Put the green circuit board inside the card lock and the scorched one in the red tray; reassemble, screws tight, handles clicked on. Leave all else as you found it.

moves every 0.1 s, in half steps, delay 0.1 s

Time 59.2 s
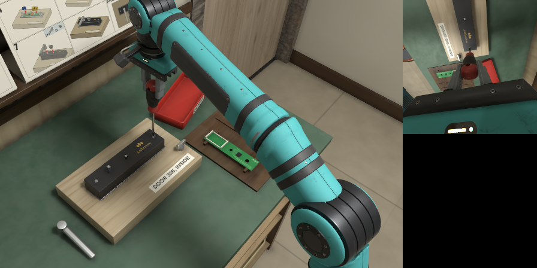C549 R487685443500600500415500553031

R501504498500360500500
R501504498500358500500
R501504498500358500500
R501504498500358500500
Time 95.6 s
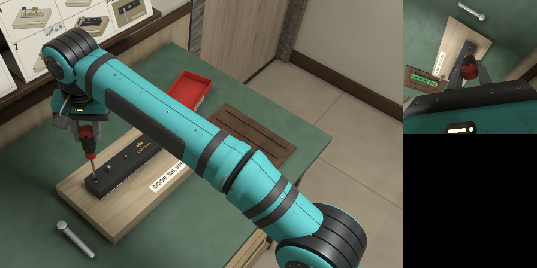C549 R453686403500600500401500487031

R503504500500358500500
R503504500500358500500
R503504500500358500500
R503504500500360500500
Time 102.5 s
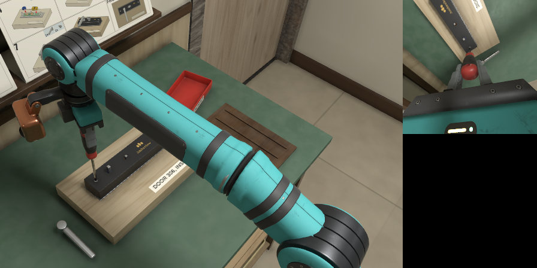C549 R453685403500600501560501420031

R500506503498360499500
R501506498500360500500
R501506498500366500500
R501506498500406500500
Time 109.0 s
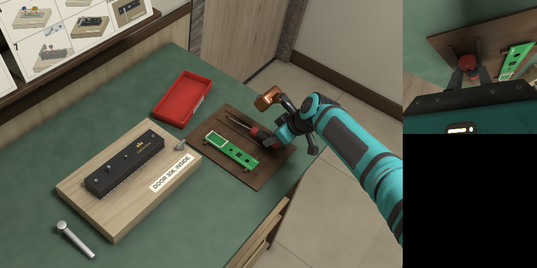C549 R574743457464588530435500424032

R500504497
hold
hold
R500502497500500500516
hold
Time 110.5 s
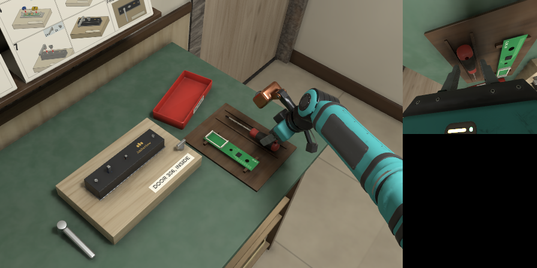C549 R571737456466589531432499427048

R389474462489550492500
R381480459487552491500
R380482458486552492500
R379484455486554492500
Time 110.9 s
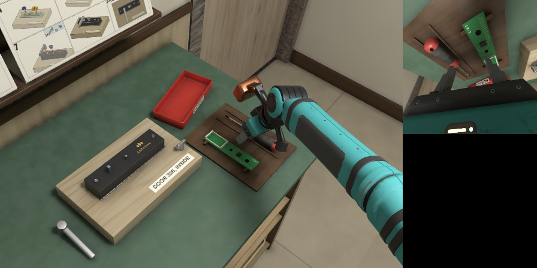C549 R553731450480593532415500448070

R379482455486554495500
R379484455483554496500
R379484455482552497500
R379484455484552498500
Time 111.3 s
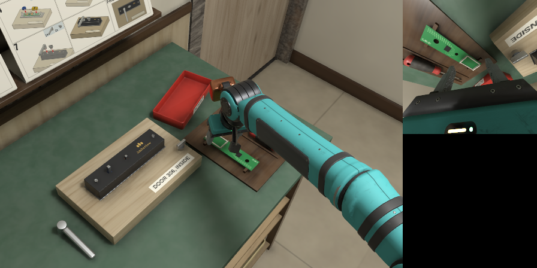C549 R533729443493596528403500477070

R378484454484552498500
R378482454483554500500
R375484455483554503500
R375484455482554504500
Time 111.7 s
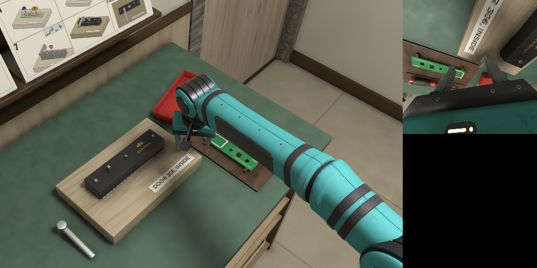C549 R511726436502598519400500508070

R376484453484552506500
R375484455483552507500
R377484456484552508500
R383484458484550508500
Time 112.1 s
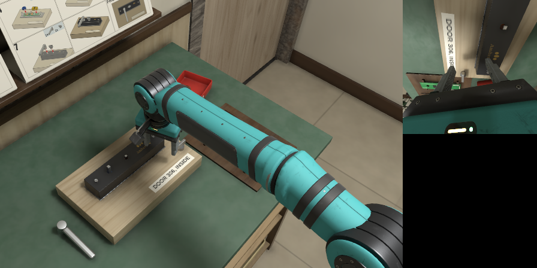C549 R490724429504600509408500539070

R404486466487540508500
R430488474491530506500
R459492485
hold
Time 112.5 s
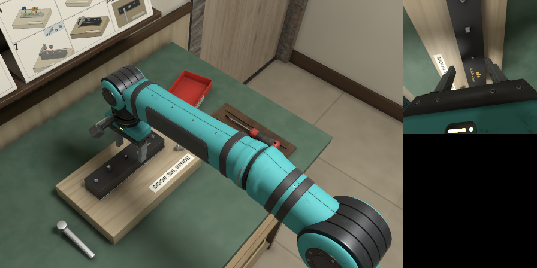C549 R472722423501600501421500562070

R497496498499502502500
R501496498
hold
hold
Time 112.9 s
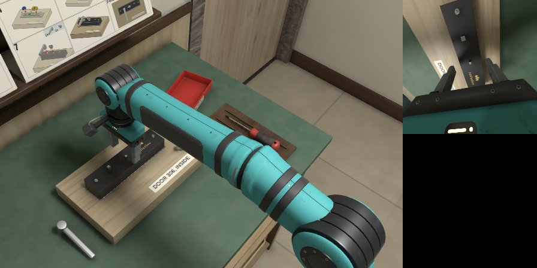C549 R470721422500600500423500564070

hold
R503498500
R504498501
hold
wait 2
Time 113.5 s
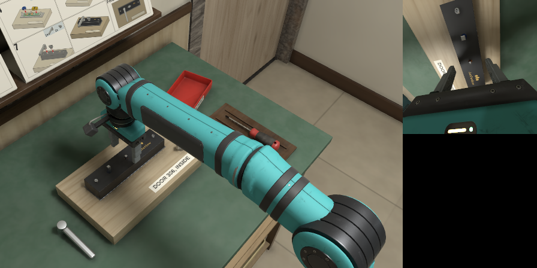C549 R470721423500600500423500564070

R501512498
R500526500
R500544500
R500552500
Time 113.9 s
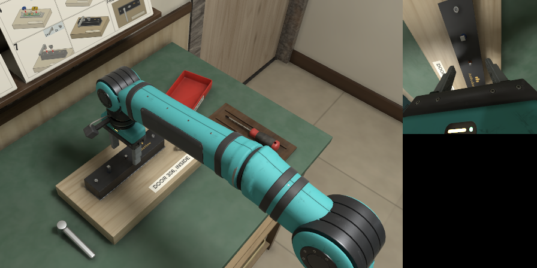C549 R470724423500600500423500564070

R501548498
R501534498
R502518497
hold
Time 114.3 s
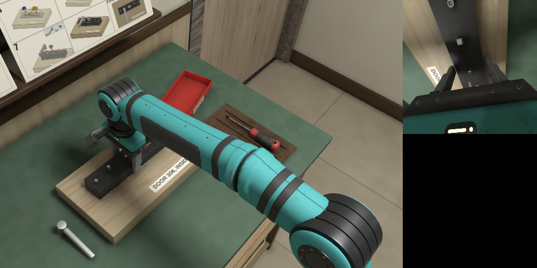C549 R470732423500600500423500564070

R501500498
hold
R502498501500500500460
R503498500500500500460
R503498500500500500460
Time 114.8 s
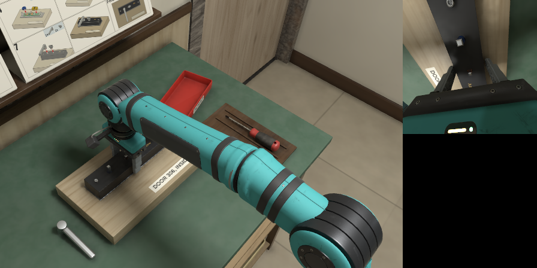C549 R470733423500600500423500564060

R501498498500500500490
R501498498500500500490
R501498498500500500490
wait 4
R501494498
R501492498
R501488498
R501486498
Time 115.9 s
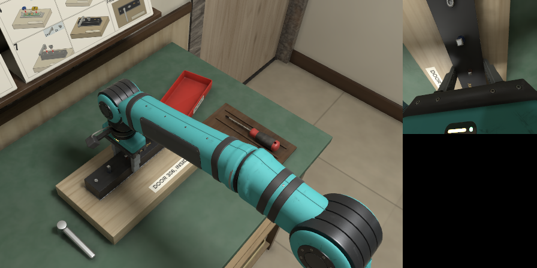C549 R470733423500600500423501564058

R501484498
R500486500
hold
hold
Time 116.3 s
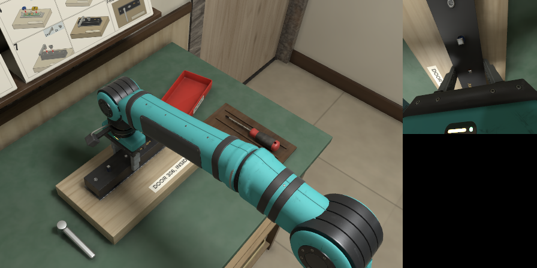C549 R470731423500600500423500564058

R503496500
hold
hold
R501478498
R501456498
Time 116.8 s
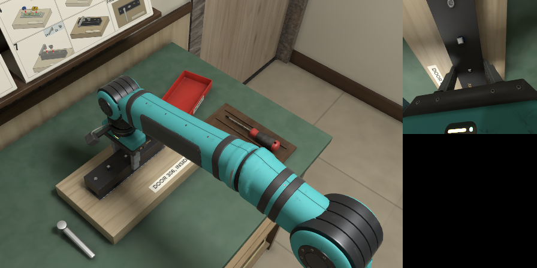C549 R470730423500600500423500564058

R501422498
R502398497
R505390496
R510398493
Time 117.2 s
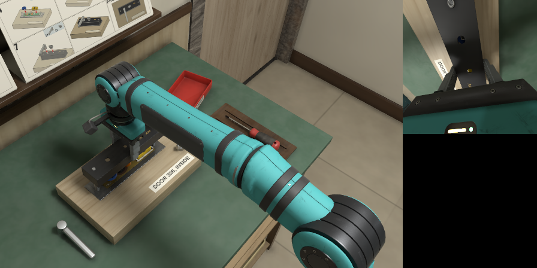C549 R470718423500600500423500564058

R522434484
R534474473
R550522457
R563556449
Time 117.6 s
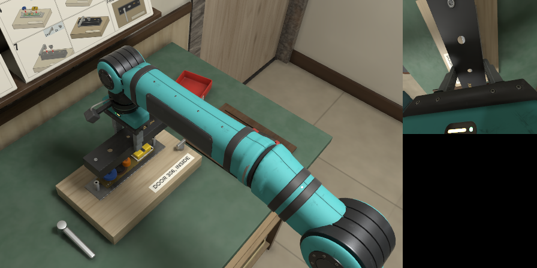C549 R473708420500600500423500564058

R568578446
R564590448
R548592461
R530588475
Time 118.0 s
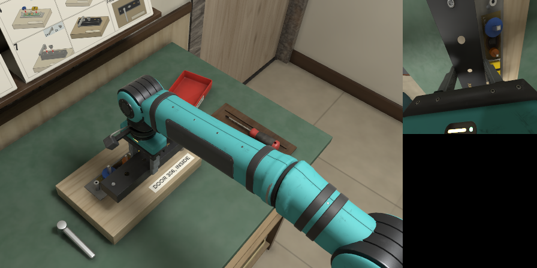C549 R484722411500600500423500564058

R515568489
R506546495
R504522498
hold
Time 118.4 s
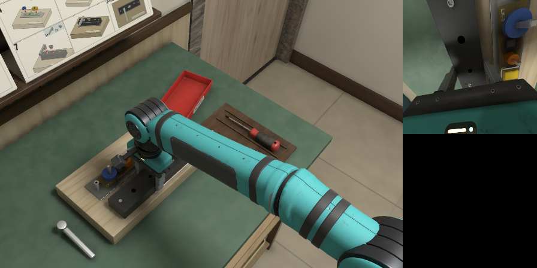C549 R487733409500600500423501564058

hold
hold
R500500500500500500512
hold
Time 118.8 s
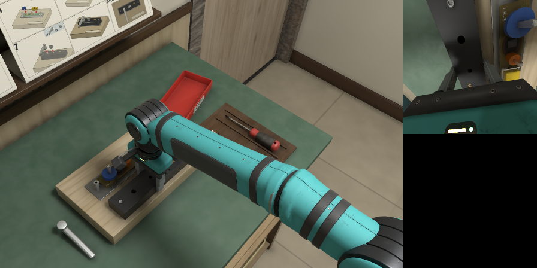C549 R487734409500600500423500564061

hold
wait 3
R501482498
R501462498
R500434497
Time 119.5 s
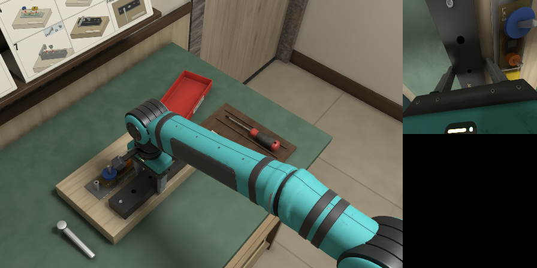C549 R487734409500600500423501564070

R494418498500500500480
R474422501
R453440503
R425470505
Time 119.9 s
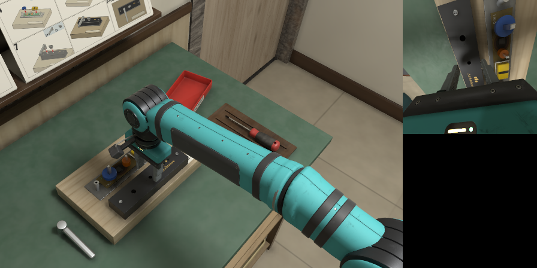C549 R485722409500600500423500564050

R404492507
R397504507
R404510507
R429512503
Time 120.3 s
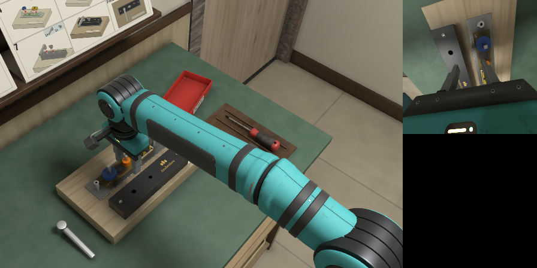C549 R471719410501600500423501564050

R454514502
R478510499
hold
hold
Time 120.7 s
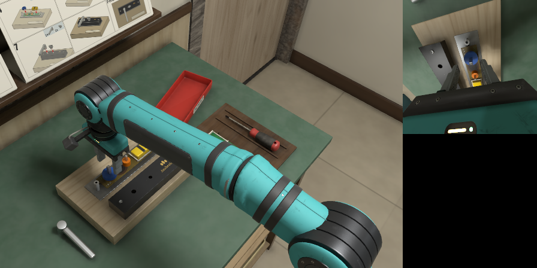C549 R461721411501600500423501564050

hold
R500510500
R499522502
R499538502
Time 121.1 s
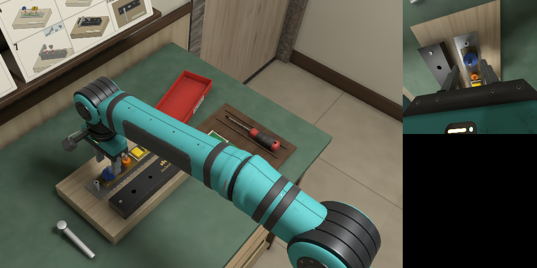C549 R460722411500600500423501564050

R502544501
R503540500
R503530500
R501516498
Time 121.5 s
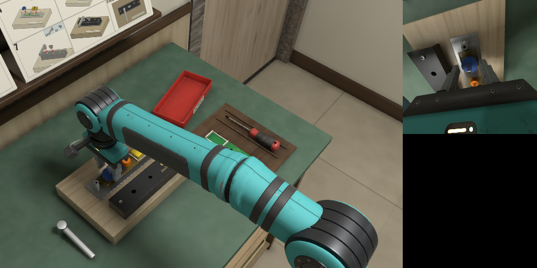C549 R460730411500600500423501564050

hold
hold
hold
R503498500502500501460
R503498500502500501460
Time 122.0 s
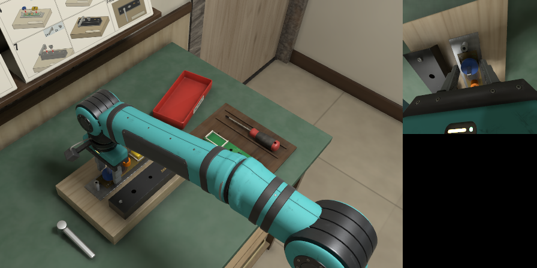C549 R460731411500600500423501564050

R503496500500500500460
R501496498500500500490
R501496498500500500490
R501498498500500500490
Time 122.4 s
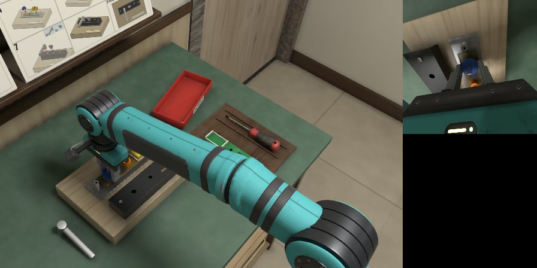C549 R460731411500600500423500564037

hold
hold
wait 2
R503480500
R503460500
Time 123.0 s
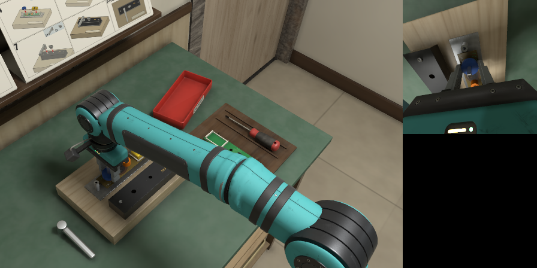C549 R460731411500600500423500564037

R503426500
R501404498
R499396502
R495408504
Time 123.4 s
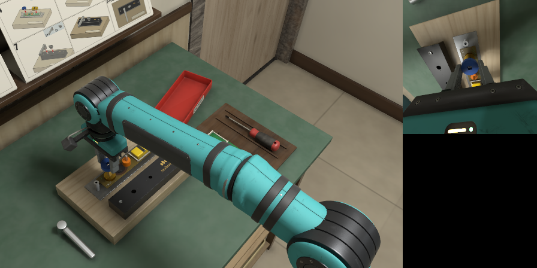C549 R460719411500600500423500564037

R487442511
R476480520
R463526530
R453562538
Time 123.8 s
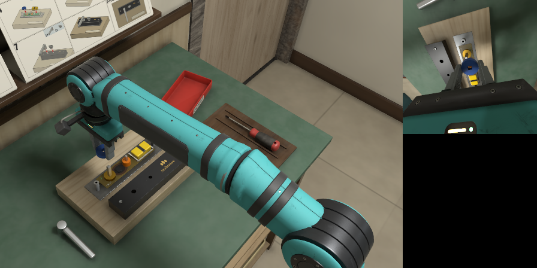C549 R457711414500600500423500564037

R451586541
R453596538
R466594527
R478586516
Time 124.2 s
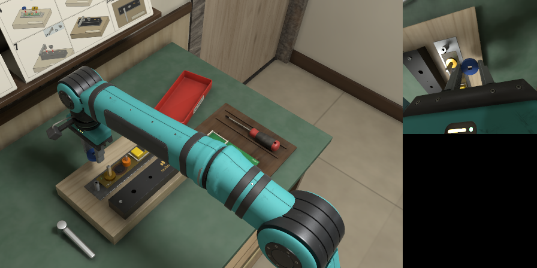C549 R449725421501600499423501564037

R491564509
R498540503
R502518501
hold
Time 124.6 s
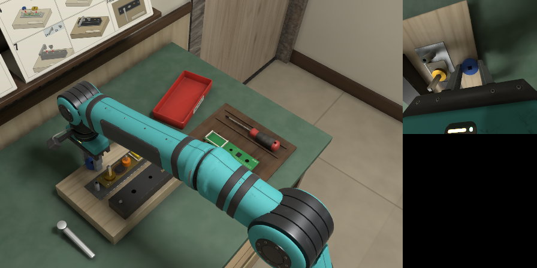C549 R447736422500600500423501564037

hold
hold
R501498498500500500513
hold
hold
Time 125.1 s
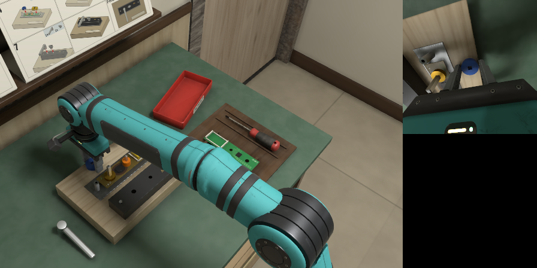C549 R447737422500600500423501564050

hold
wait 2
R503480500
R504458498
R510424493
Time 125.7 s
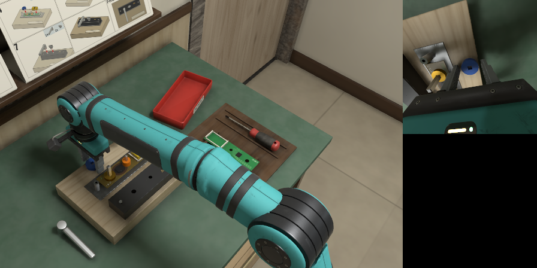C549 R447736422501600500423501564050

R522404484502500501493
R544402465
R561416453
R563448449
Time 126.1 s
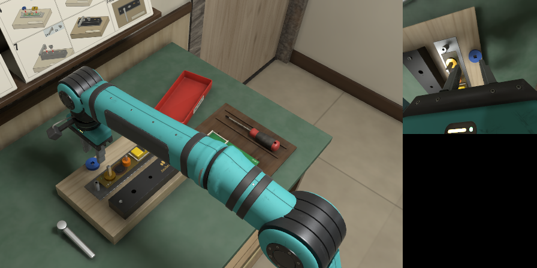C549 R451721419500600500423500564043

R554482455
R537516470
R522532484
R510528493
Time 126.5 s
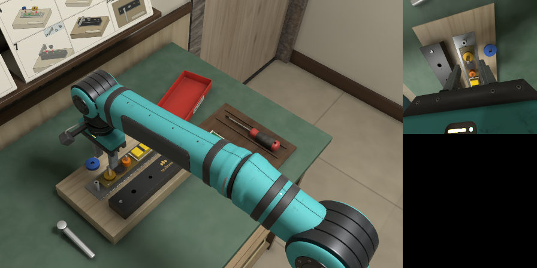C549 R459718412500600501423500564043

hold
hold
hold
hold
R502512501
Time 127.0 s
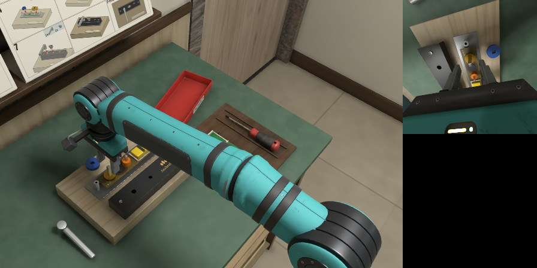C549 R460721411500600500423500564043

R502530501
R502548501
R503556500
R503550500
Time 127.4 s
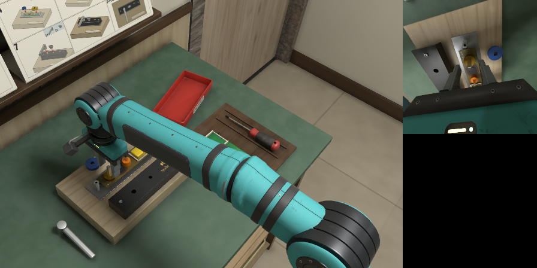C549 R460727411500600500423500564043

R503538500
R503520500
hold
R501500498
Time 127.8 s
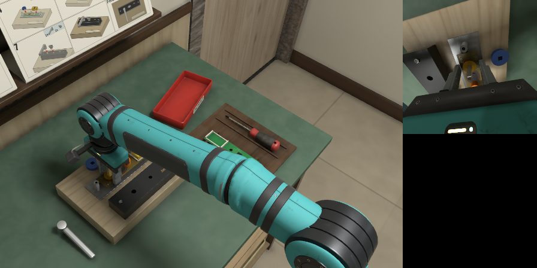C549 R460734411500600500423500564043

hold
R501498498500500500460
R503498500500500500460
R503498500499500502467
hold
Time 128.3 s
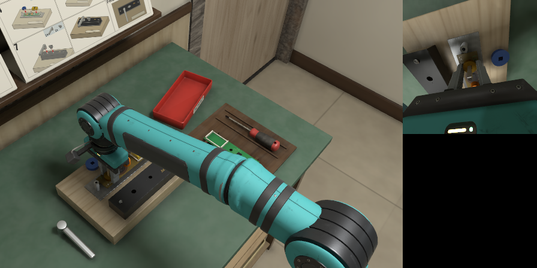C549 R460734411500600500423500564029

hold
hold
R501480498
R501458498
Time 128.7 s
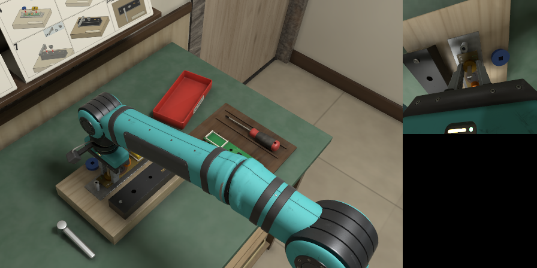C549 R460734411500600500423500564029

R501424498
R501398498
R500390500
R496400499
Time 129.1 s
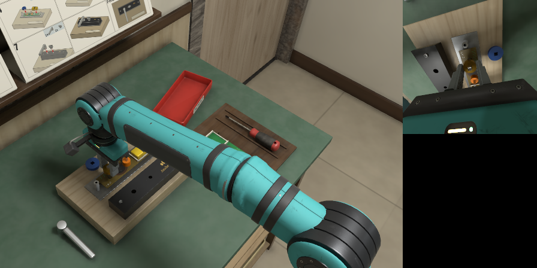C549 R460724411499600500423500564029

R482436502
R467474501
R446522503
R433556504
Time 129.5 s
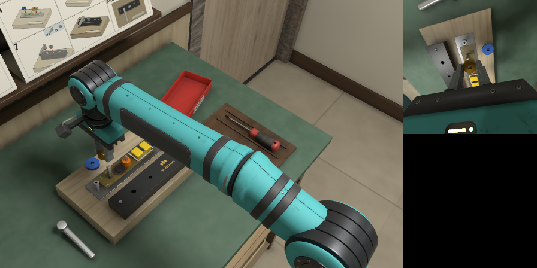C549 R457711412500600500423500564029

R423582504
R423590504500500500500
R439590503
R460584504
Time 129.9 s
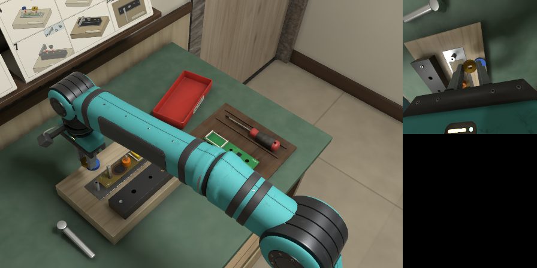C549 R445723413500600500423500564029

R482564502
R493542500
R501520498
hold
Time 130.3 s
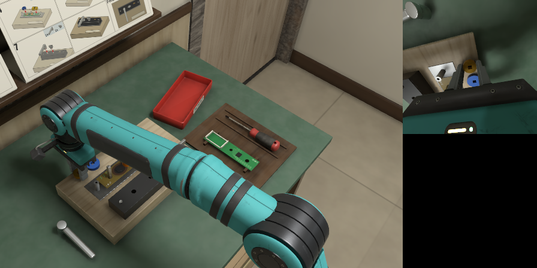C549 R439736413500600500423500564029

hold
hold
R501500498500500500514
hold
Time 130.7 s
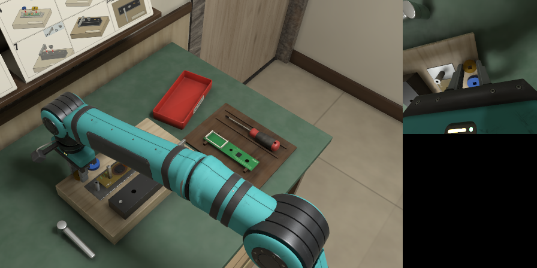C549 R440737413500600500423500564029

hold
hold
R502498501
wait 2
R503480500
R504458501
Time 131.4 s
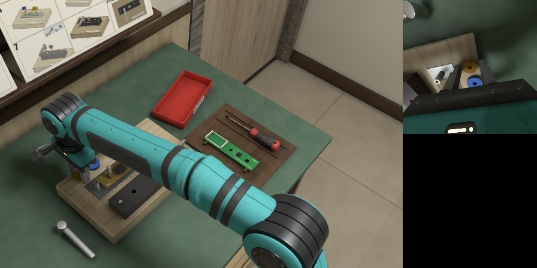C549 R439737413500600500423500564043

R513428502
R529412508500500500493
R560418519
R589436530
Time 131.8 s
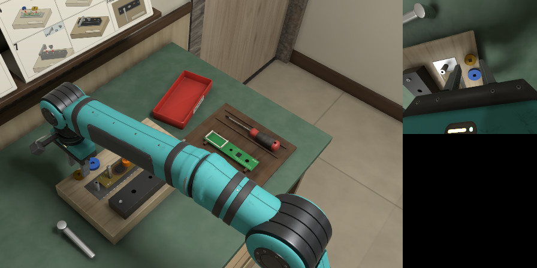C549 R441728414500600500423500564035

R612454536
R618466538
R606486534
R586510527
